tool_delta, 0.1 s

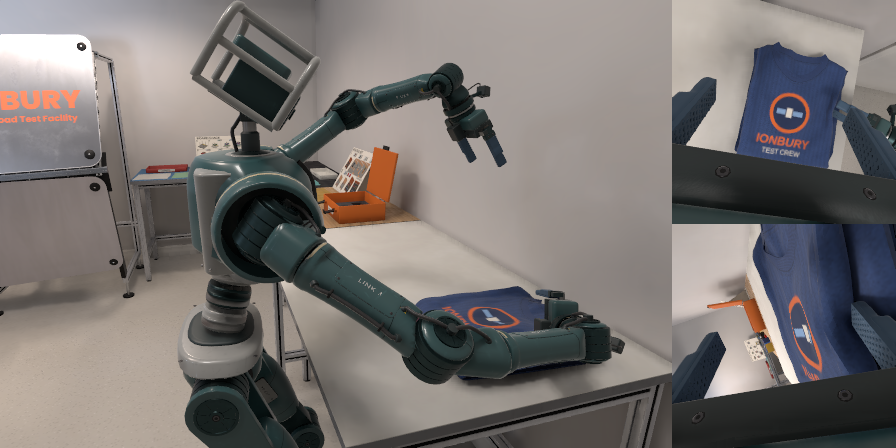R 445 469 836, 9 34 94, -4 94 -34, 110. L 354 141 1026, 52 85 9, 26 -6 -96, 110. Base. Camera 581, 0 28 96, 100 1 0

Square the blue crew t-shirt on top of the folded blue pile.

R500503501 B500500500
